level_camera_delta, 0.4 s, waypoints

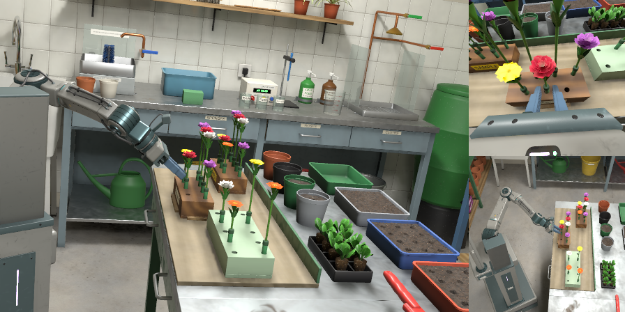R -90 526 1612, 75 64 15, 20 0 -98, 22. Base. Camera 637, 4 27 96, 99 -13 0

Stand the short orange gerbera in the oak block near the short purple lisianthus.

R480462430500500500500
